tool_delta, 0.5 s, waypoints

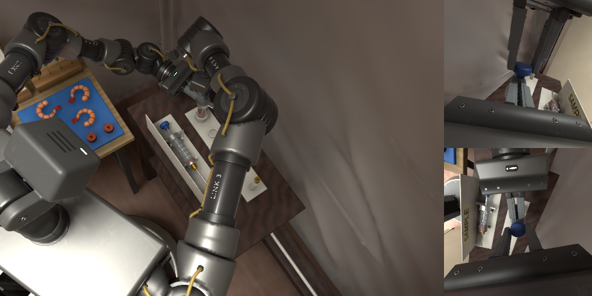R 57 1059 576, 0 100 0, 42 0 91, 30. L 57 1103 576, 83 10 -54, -55 0 -84, 5. Base. Camera 1248, 10 93 35, 99 -10 0

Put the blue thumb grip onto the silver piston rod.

R500500502500500627470 L500500500500500500495 B500500500
